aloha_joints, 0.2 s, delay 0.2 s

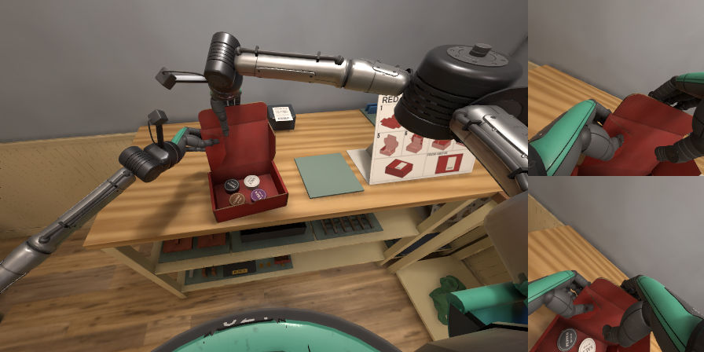R joints 94 19 -91 87 57 -74 68, 562 26 241, 4 0 -100, 100 9 4, 50, tips 15 15 124, 21 79 126, 4 79 125, -13 80 122, -27 81 109. L joints 33 42 -44 105 29 -32 100, 571 64 183, 30 -85 -43, -93 -36 5, 2, tips 16 -40 122, 20 -57 124, 3 -57 124, -12 -57 122, -27 -60 109. Torso joints 370. Base. Head -9 47. Camera 88 -12 546, 66 -10 -75, -15 -99 0
[0.579, 0.740, -0.772, 1.832, 0.514, -0.565, 1.747, 0.02, 0.016, -0.040, 0.122, 0.020, -0.057, 0.124, 0.003, -0.057, 0.124, -0.012, -0.057, 0.122, -0.027, -0.060, 0.109, 1.644, 0.340, -1.582, 1.525, 0.990, -1.287, 1.183, 0.52, 0.015, 0.015, 0.124, 0.021, 0.079, 0.126, 0.004, 0.079, 0.125, -0.013, 0.080, 0.122, -0.027, 0.081, 0.109, 0.370, 0.000, 0.000, 0.000, -0.151, 0.821]

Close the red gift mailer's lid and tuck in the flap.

[0.581, 0.735, -0.772, 1.824, 0.512, -0.571, 1.749, 0.00, 0.016, -0.071, 0.105, 0.020, -0.037, 0.115, 0.004, -0.048, 0.119, -0.012, -0.053, 0.120, -0.027, -0.058, 0.109, 1.737, 0.248, -1.516, 1.312, 1.146, -1.343, 1.002, 0.48, 0.015, 0.014, 0.124, 0.021, 0.078, 0.125, 0.003, 0.075, 0.125, -0.012, 0.077, 0.121, -0.027, 0.081, 0.109, 0.370, 0.000, 0.000, 0.000, -0.151, 0.820]
